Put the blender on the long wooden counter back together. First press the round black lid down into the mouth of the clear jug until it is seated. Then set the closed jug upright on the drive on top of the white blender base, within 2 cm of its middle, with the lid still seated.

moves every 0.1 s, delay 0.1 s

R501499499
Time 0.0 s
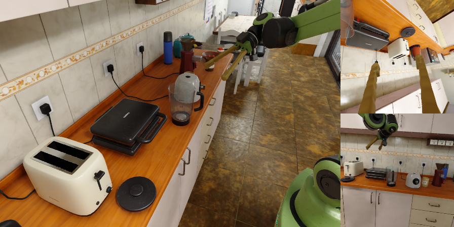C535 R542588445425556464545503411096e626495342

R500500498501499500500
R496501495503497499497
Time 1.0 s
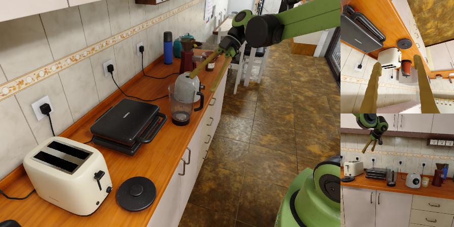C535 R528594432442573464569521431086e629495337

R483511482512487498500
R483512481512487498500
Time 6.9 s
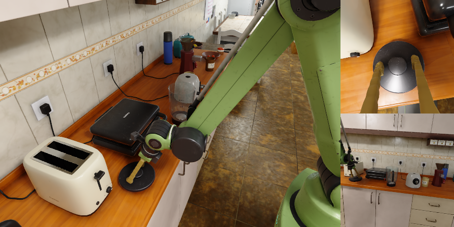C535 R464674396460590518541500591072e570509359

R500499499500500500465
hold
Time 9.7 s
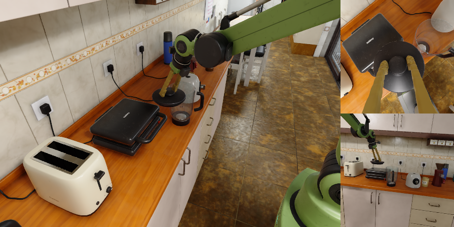C535 R498616460472590534578501562050e616495352

R505499511
R502498503
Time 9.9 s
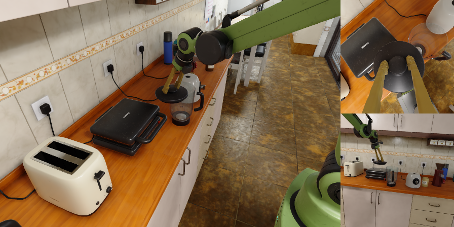C535 R501616465473590535580501560050e615496353

hold
hold
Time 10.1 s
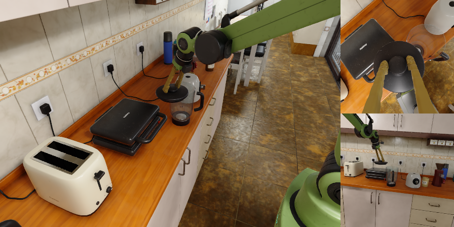C535 R501616466474590535581500559050e615496354

R504499507
R508499517
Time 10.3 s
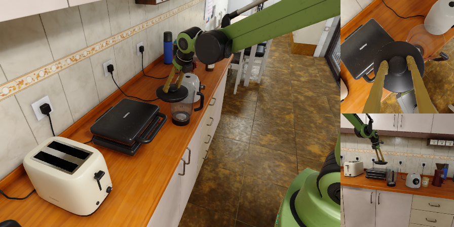C535 R501616467474590535581500559050e614496354

R512500528
R515500536
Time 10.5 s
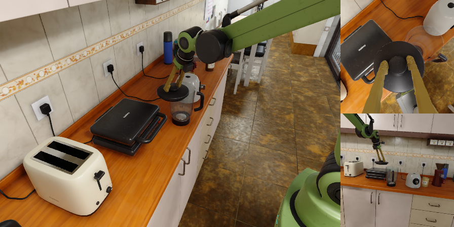C535 R503616470474590535581500559050e614496355

R517500541
R518500542
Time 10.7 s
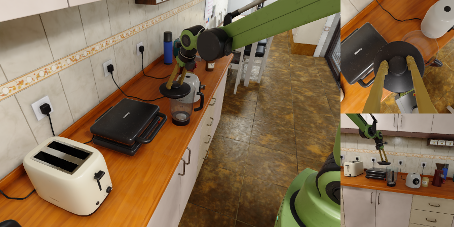C535 R505616477474590535580500559050e612496358

R517502540
R515504536
